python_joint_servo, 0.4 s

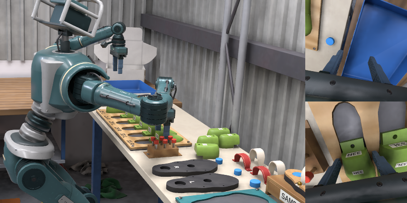R joints 82 66 -80 129 89 -94 66, 350 -251 28, 0 0 -100, 7 100 0, 73. L joints 103 73 -78 103 99 -112 32, 400 390 170, 1 0 -100, 0 100 0, 60. Torso joints 256. Base. Camera -469 -1900 633, 41 88 -24, 91 -41 5
right.servo_j([1.433, 1.160, -1.396, 2.243, 1.559, -1.641, 1.151])
right.gripper.move(0.073)
left.servo_j([1.801, 1.277, -1.368, 1.799, 1.736, -1.958, 0.563])
left.gripper.move(0.060)
torso.move(0.256)
base.move(0.000, 0.000, 0.000)

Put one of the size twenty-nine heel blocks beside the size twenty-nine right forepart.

right.servo_j([1.450, 1.159, -1.381, 2.242, 1.583, -1.660, 1.153])
